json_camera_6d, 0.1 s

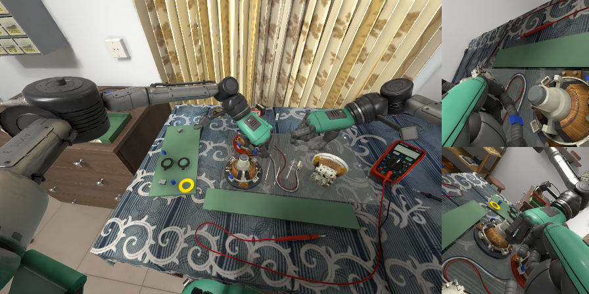R 233 3 478, -28 64 71, -96 -21 -19, 22, tips 17 21 106, 17 73 108, 6 44 74, -10 40 66, -22 39 59. L 117 20 536, 25 60 76, -65 -48 59, 1, tips 18 -35 106, 19 -57 108, 6 -45 63, -10 -43 56, -22 -42 51. Base. Head 18 36. Camera 473, -6 -68 -73
{"right": {"position": [0.233, 0.003, 0.478], "rotation": [-0.032, 0.736, -0.677, -0.958, -0.215, -0.188], "gripper": 0.022, "thumb": [0.017, 0.021, 0.106], "index": [0.017, 0.073, 0.108], "middle": [0.006, 0.044, 0.074], "ring": [-0.010, 0.040, 0.066], "little": [-0.022, 0.039, 0.059]}, "left": {"position": [0.117, 0.020, 0.536], "rotation": [-0.721, 0.640, -0.265, -0.646, -0.484, 0.590], "gripper": 0.001, "thumb": [0.018, -0.035, 0.106], "index": [0.019, -0.057, 0.108], "middle": [0.006, -0.045, 0.063], "ring": [-0.010, -0.043, 0.056], "little": [-0.022, -0.042, 0.051]}, "base": [0.000, 0.000, 0.000], "head": [0.315, 0.627]}

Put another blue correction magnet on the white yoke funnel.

{"right": {"position": [0.233, 0.003, 0.478], "rotation": [-0.032, 0.736, -0.677, -0.958, -0.215, -0.188], "gripper": 0.022, "thumb": [0.017, 0.021, 0.106], "index": [0.016, 0.073, 0.108], "middle": [0.006, 0.043, 0.074], "ring": [-0.010, 0.040, 0.066], "little": [-0.021, 0.039, 0.059]}, "left": {"position": [0.118, 0.031, 0.549], "rotation": [-0.724, 0.638, -0.262, -0.642, -0.486, 0.592], "gripper": 0.000, "thumb": [0.020, -0.044, 0.102], "index": [0.020, -0.048, 0.103], "middle": [0.006, -0.045, 0.063], "ring": [-0.011, -0.042, 0.056], "little": [-0.022, -0.041, 0.051]}, "base": [0.000, 0.000, 0.000], "head": [0.314, 0.627]}
